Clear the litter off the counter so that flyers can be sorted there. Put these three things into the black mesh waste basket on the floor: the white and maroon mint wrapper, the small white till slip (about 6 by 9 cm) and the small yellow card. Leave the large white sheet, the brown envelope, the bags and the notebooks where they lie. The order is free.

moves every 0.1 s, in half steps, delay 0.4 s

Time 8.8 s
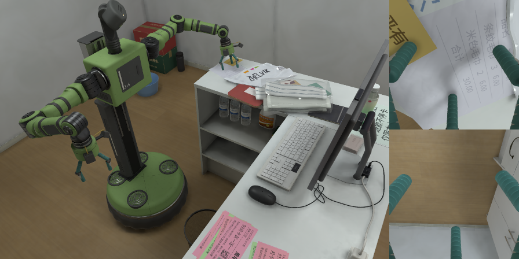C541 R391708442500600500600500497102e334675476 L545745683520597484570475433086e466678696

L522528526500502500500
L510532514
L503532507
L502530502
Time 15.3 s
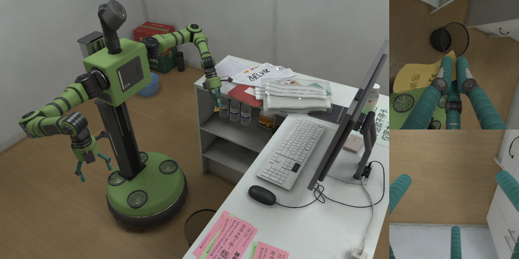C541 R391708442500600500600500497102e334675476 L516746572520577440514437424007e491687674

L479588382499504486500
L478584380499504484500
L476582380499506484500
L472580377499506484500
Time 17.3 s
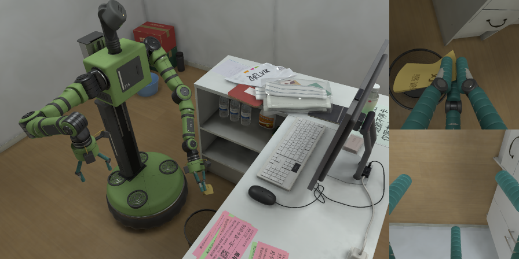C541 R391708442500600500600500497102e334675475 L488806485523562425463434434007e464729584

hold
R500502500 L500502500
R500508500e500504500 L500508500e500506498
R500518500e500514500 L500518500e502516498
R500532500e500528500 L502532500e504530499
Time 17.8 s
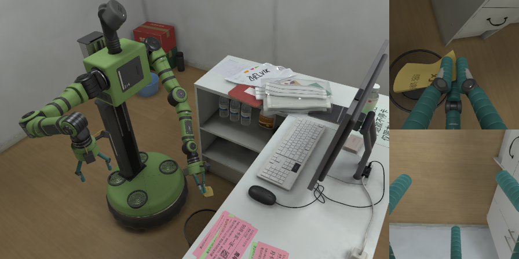C541 R391708442500600500600500497102e334675476 L488807485523562425463435434007e462730583

R500544500e500544500 L502544500e502544500
R500556500e500552500 L502556500e493552495
R500566500e498558502 L500566500e473556483
R500564500e498556502 L500566498e475554483
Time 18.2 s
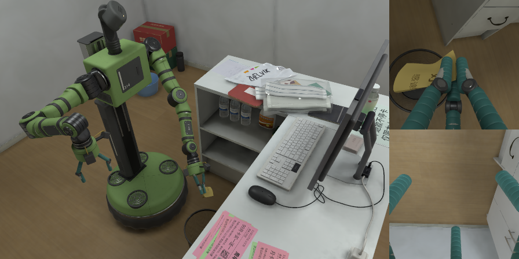C541 R391710442500600500600500497102e334677476 L488809485523562425463435434007e462732583

R500564500e498558500 L498564500e480556488
R500556500e500556500 L500556500e498556498
R500554500e500556500 L500556500e498556500
R500554500e500554500 L500556500e498556500
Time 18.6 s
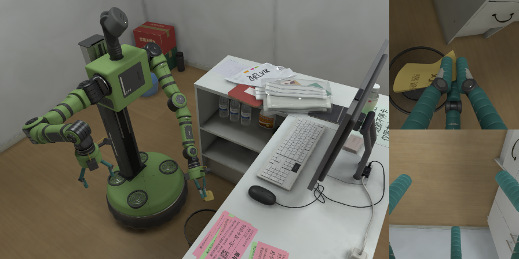C541 R391720442500600500600500497102e334686476 L488818485523562425463435434007e459740581

R500554500e500554500 L500556500e502556500
R500558500e500556500 L500556500e500556500
R500556500e502556500 L500554500e502556500
R500554500e502556500 L502554500e502554500
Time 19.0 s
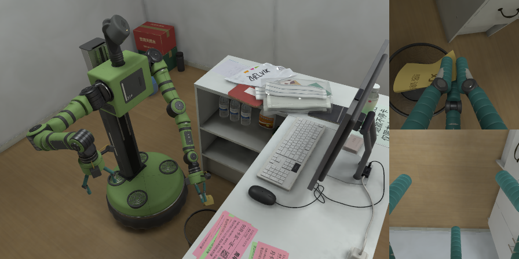C541 R391729442500600500600500497102e334695476 L488828485523562425463435434007e459749581

R500554500e500554500 L500556500e498556498
R500554500e502554500 L500554500e504556501
R500556500e500554500 L500556500e498556498
R500556500e500556500 L498556500e496556497
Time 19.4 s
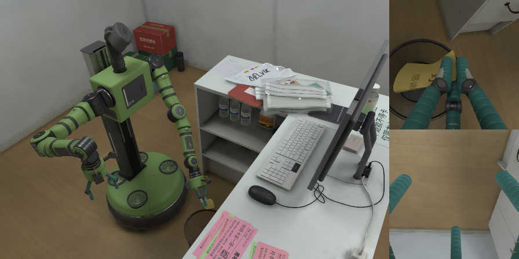C541 R391738442500600500600500497102e334703476 L488836485523562425463435434007e459758581

R500554500e502554500 L500554500e502556500
R500552500e502556498 L500554500e506556503
R500554500e502556500 L500554500e506556503
R500554500e502556500 L502556500e502556500
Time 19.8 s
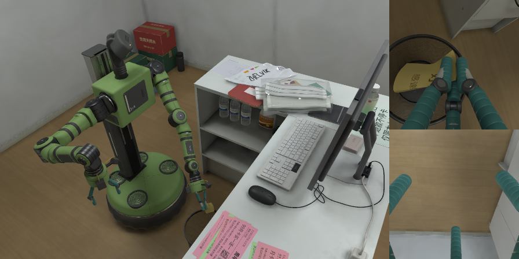C541 R391747442500600500600500497102e334712476 L488845485523562425463435434007e459766581

R500558500e500556500 L500556500e500556500
R500556500e500556500 L500556500e498556498
R500556500e500554500 L500554500e500556500
R500550500e502552498 L500550500e511554506
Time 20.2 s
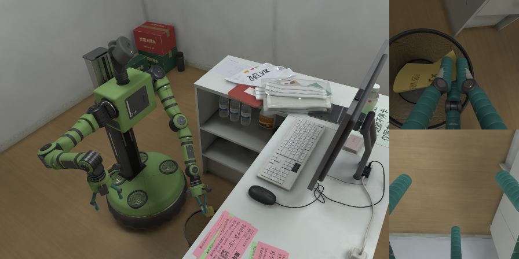C541 R391755442500600500600500497102e334721476 L488854485523562425463435434007e459775581

R500540500e504550499 L500540500e527552517
R500526500e504536499 L500528500e528538515
L500514500e519522510
Le506508503
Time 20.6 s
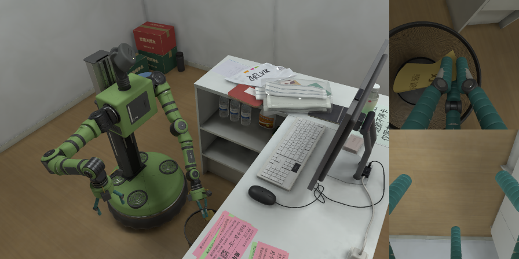C541 R391764442500600500600500497102e334730476 L488862485523562425463435434007e459784581

hold
hold
hold
hold
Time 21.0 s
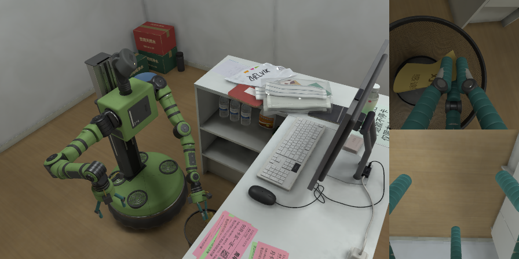C541 R391767442500600500600500497102e334734476 L488866485523562425463435434007e463789583

L500500500500500500540
L500500500500500500540
L500500500500500500540
L500500500500500500538
hold
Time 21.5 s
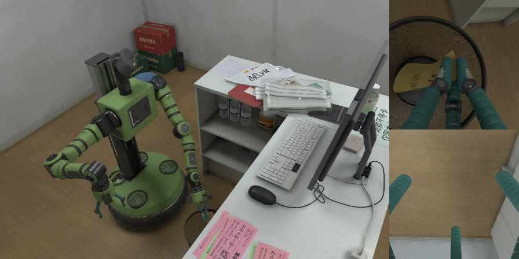C541 R391767442500600500600500497102e334734476 L488866485523562425463435434007e462789583

hold
hold
hold
hold
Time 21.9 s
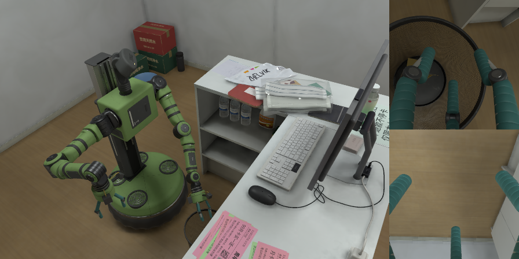C541 R391767442500600500600500497102e334734476 L488866485523562425463435434060e463789583

hold
L504496501500500500477
L517478507503502505500
L534456516506504511500
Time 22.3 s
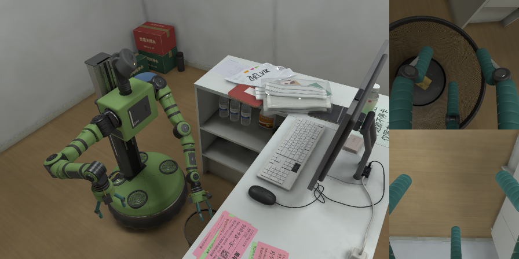C541 R391767442500600500600500497102e334734476 L488866485523562425463435434060e463789583

L549426531509502516500
L554404547512500521500
L557386557515494519500
L553376565515492517500
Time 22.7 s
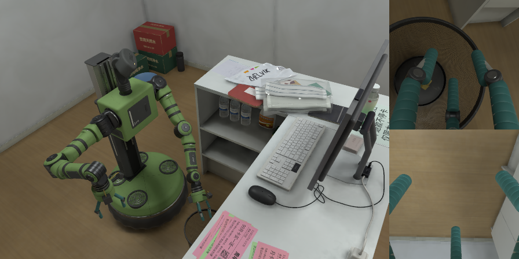C541 R391767442500600500600500497102e334734476 L490863486522563425463434434037e468786584

L549374566516488515500
L547370566516486513500
L545370565514484513500
L545368565514484511500
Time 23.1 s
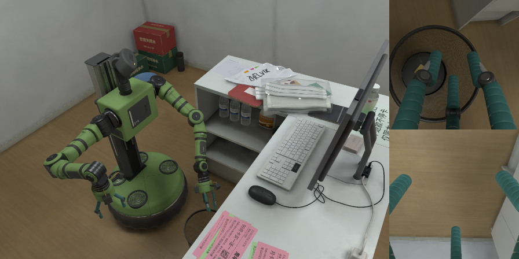C541 R391767442500600500600500497102e334734476 L499847493517569430471436429037e488769592

L544370567512482510500
L544370569512482510500
L542372571512480510500
L541370573512480510500
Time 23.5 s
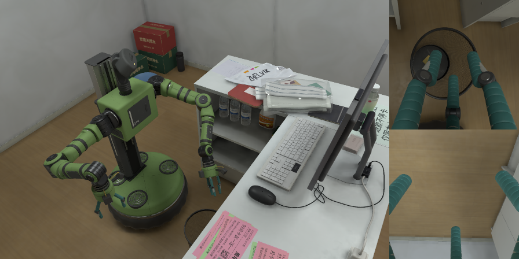C541 R391767442500600500600500497102e334734476 L506826503517575437481439423037e499748600

L541372575513480508500
L541372575511480508500
L540374579511480508500
L540376581511478508500e493434572
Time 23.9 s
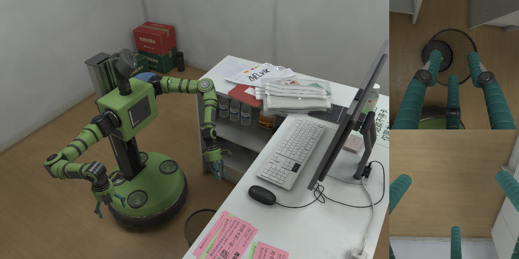C541 R391767442500600500600500497102e334734476 L513806514520580444493444418037e502731610

L542376583509478508500e489438571
L541380587509478508500e485444570
L542382589509476508500e483452570
L544386594509476508500e483460570
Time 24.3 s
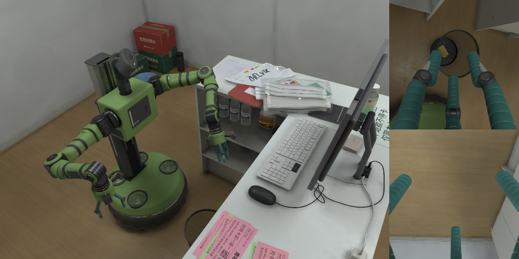C541 R391767442500600500600500497102e334734476 L520786527522584451504449414037e503720622

L545388598507476507500e481464568
L546392602505476507500
L545398608505476507500
L545402610503474507500
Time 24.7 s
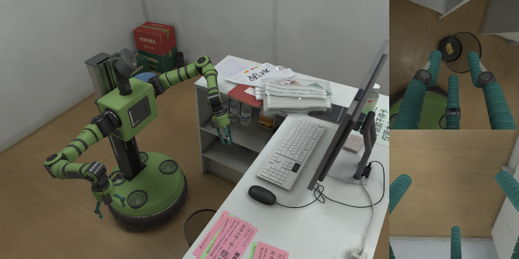C541 R391767442500600500600500497102e334734476 L526768541524587458517453413037e500712634

L546408614503474507500
L547414619503474507500e477488559
L550420623501474506500e477490557
L552426626501474506500e478492553
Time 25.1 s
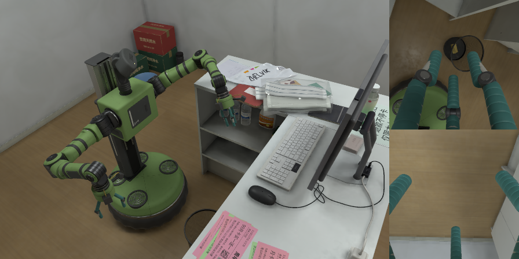C541 R391767442500600500600500497102e334734476 L533751557526589463530456415037e497708645

L554434628499472506500e480500551
L555444630499472508500e481504545
L561456633497472508500e484508542
L565466632497472506500
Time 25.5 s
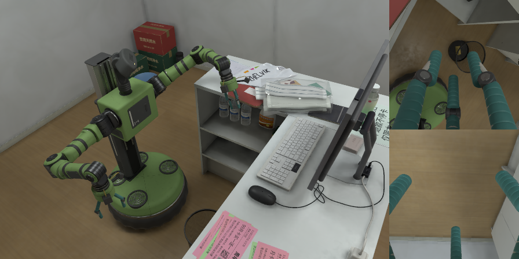C541 R391767442500600500600500497102e334734476 L541738576528590467543457421037e494707654

L570484625495474505500
L571500611495474503500
L564516585495478503500
L552522558498484502500
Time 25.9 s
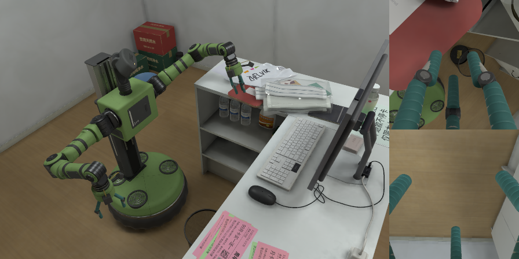C541 R391767442500600500600500497102e334734476 L550730597529591470556458429037e491708661

L533520532
L517510515500496500500
hold
L502500500
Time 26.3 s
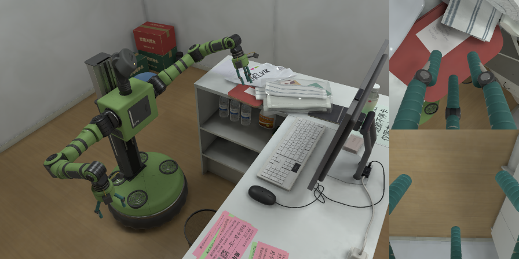C541 R391767442500600500600500497102e334734476 L560731612531591471566458438037e491711664

hold
hold
hold
L506518491
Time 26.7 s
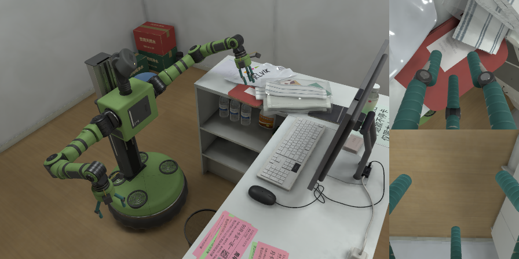C541 R391767442500600500600500497102e334734476 L562732614531591471567458439037e491711664

L509536483500502500500
L510552481e503514505
L506556489
L503546496
L500534500
L500522500
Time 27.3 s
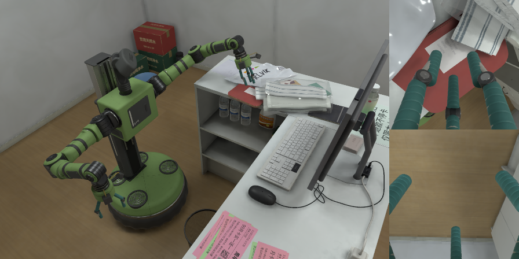C541 R391767442500600500600500497102e334734476 L563735613531591471567458439037e492713663

L500512500500500500494
hold
L500510502500500502490
L498510502
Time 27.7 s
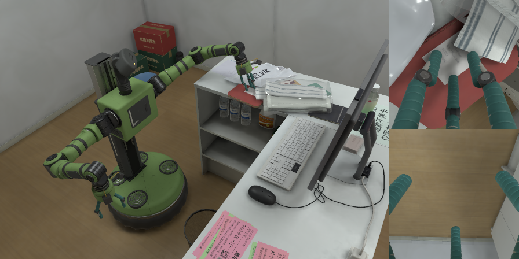C541 R391767442500600500600500497102e334734476 L564742612531591471566458438037e492715665

L498508502500500502493
L497510504
L497508504500500500494
hold
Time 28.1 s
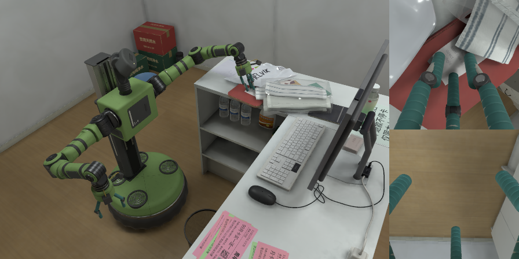C541 R391767442500600500600500497102e334734476 L564743612532590471566457438026e492715666

L497508506500500502492
L497508506502500502493
L497508506
hold
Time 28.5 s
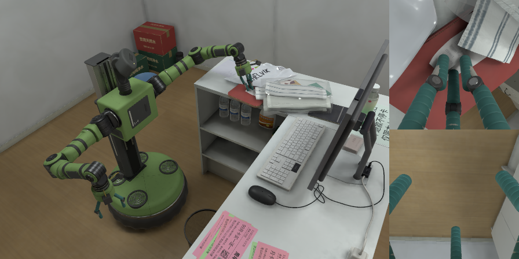C541 R391767442500600500600500497102e334734476 L563743612532590471566457438014e492716667

L497506506
L490502512
L480498523
L470490531
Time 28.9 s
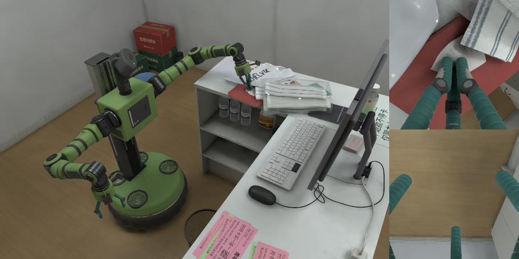C541 R391767442500600500600500497102e334734476 L563743612531590471566457438006e491716667

L465480536
L466460532
L473444525500500500495
L483434517
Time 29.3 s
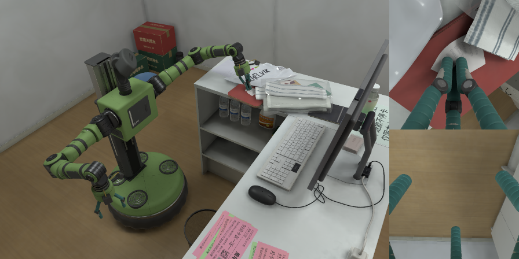C541 R391767442500600500600500497102e334734476 L561743614531591471566458438006e490717670

L490438508e496468487
L495456503
hold
R500500500
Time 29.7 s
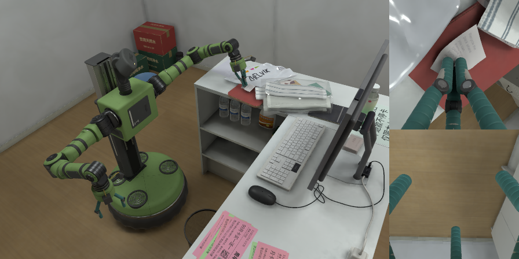C541 R391767442500600500600500497102e334734476 L556737619531590471566457438004e488717673

hold
L500500500
hold
L494490491498504498500
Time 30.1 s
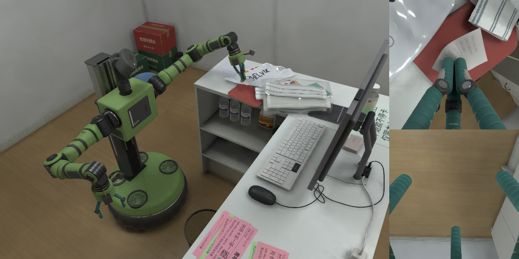C541 R391767442500600500600500497102e334734476 L555730620531591471566458438004e488714671

L482474474499508496500
L467458447496516491500
L450448420496522487500
L436458395495524485500
L430480381494524487500e500482488
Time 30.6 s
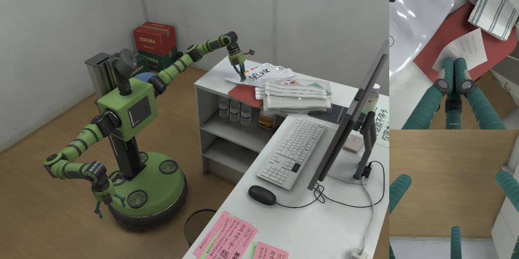C541 R391767442500600500600500497102e334734476 L555730620531590471565457438004e488714671

L431510377494520489500e502488488
L435538380496516491500e506494487
L438562385498514491500e511500484
L444578388499510494500e514502478
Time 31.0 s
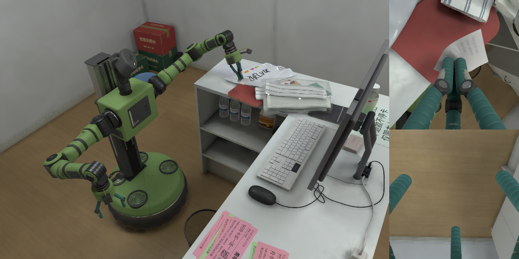C541 R391767442500600500600500497102e334734476 L547722607534587465555452432003e488711669

L448590395499508494500e517502473
L452598399499506496500e520502467
L455604404499506496500e521502461
L456608408e525502454
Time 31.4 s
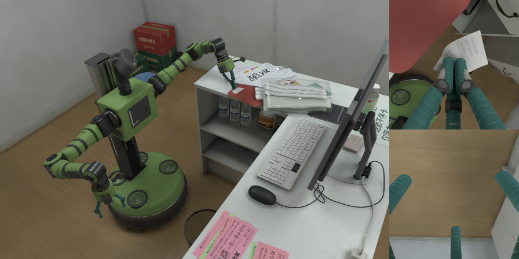C541 R391767442500600500600500497102e334734476 L537728588536585461546448428003e489710667

L459612413e526504446
L461614415500502498500e528504438
L462616418500502498500e528504426
L462618418
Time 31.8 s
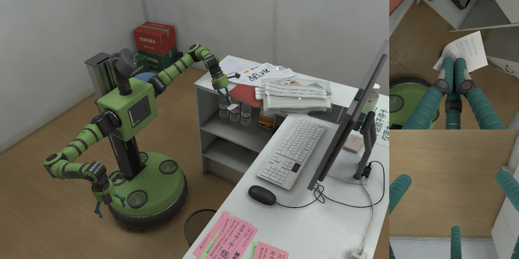C541 R391767442500600500600500497102e334734476 L529743572537584460542446427003e492710661

L464620420500502498500
L466620422500502498500
L466620422500504498500
L466620422e521536396
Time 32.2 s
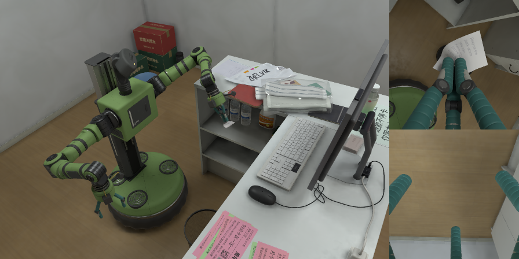C541 R391767442500600500600500497102e334734476 L523761559537584460541446426003e497710650

L466620422498504498500
L466622422499504496500
L465622424499506496500
L466620422499506494500
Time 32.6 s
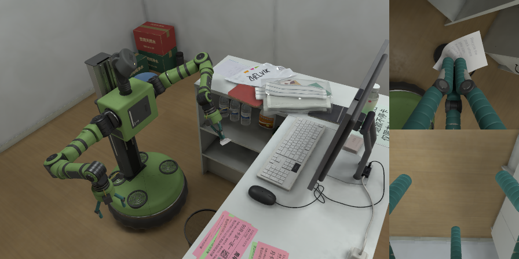C541 R391767442500600500600500497102e334734476 L517780546537584460539446425003e501715634

L466620422499508494500
L464618420499510494500e486582400
L464618420498510491500e479586405
L464616422498512491500e470586409
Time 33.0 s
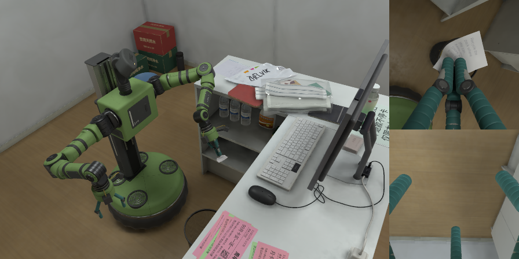C541 R391767442500600500600500497102e334734476 L512799534537583459537446424003e503724618

L464618422496514489500
L462618422496518489500
L462618422496520487500
L461618424494522487500
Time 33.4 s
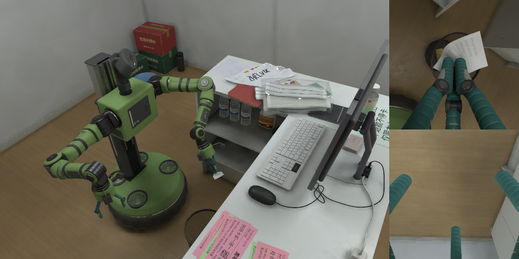C541 R391767442500600500600500497102e334734476 L506818521538582456531444423003e500737602

L461618426495524485500
L462620430495526485500e423618453
L465620435495526485500
L470618442495524485500
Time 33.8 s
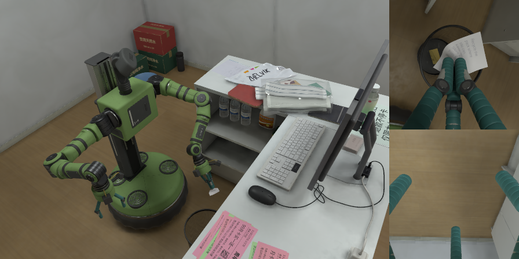C541 R391767442500600500600500497102e334734476 L499837509538579451521442422003e492753590

L476604453494520487500
L482586464496516489500e396590481
L490558480e419566489
L498534491499506496500
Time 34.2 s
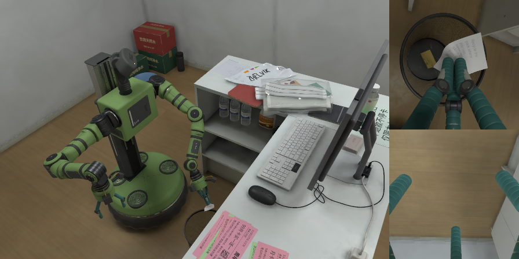C541 R391768442500600500600500497102e334734476 L493856498536575444506438421003e479771582

L504514499499502496540
L504504501500502498540
L502500500500500500540
L502500500500500500530
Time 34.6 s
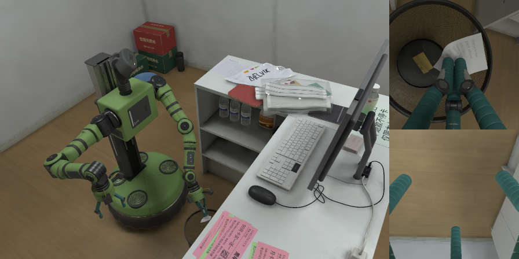C541 R391767442500600500600500497102e334734476 L489869492535572440496437423003e465783579

hold
hold
hold
hold
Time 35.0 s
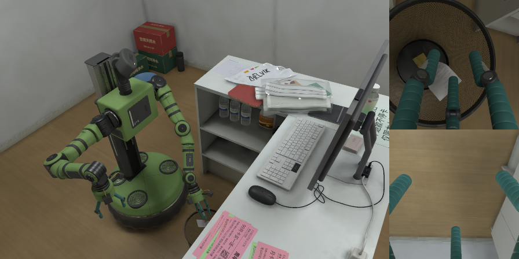C541 R391767442500600500600500497102e334734476 L489870492535571439495437423053e464784579

hold
hold
L512474502502500500471
L523444506502500498500
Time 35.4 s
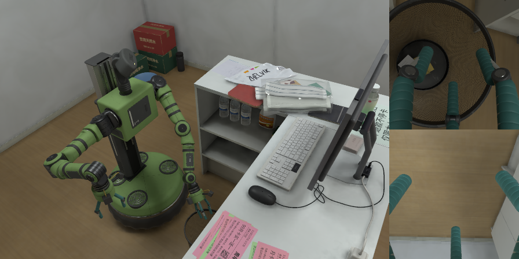C541 R391767442500600500600500497102e334734476 L489870492535571439495436423059e464784580

L540406514
L549382523502500498500
L555368531502500498500
L558362537502498498500e601388549
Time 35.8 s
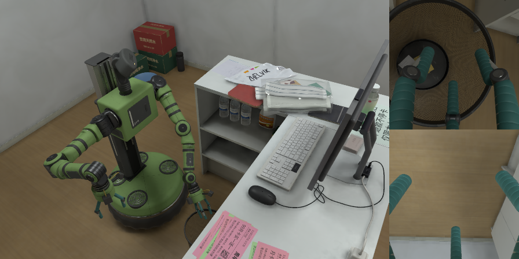C541 R391767442500600500600500497102e334734476 L490867492535571439495437423038e468782580

L557362543503496496500e586386551
L558362547503494496500
L557366553503490496500
L558366558502488498500
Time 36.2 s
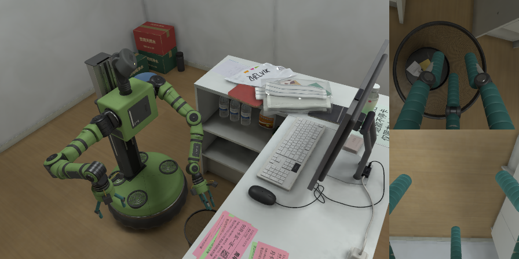C541 R391767442500600500600500497102e334734476 L498848496536572440494438422030e485767587

L556368561502488498500
L557370565500486498500
L556372569500484498500e529404573
L556374573500482498500
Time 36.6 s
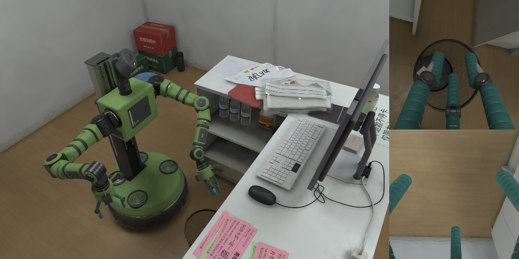C541 R391767442500600500600500497102e334734476 L507827504540571442496439421030e496751596

L557376578500482498500
L554378581501480496500
L556380584499480496500
L555380587499478496500
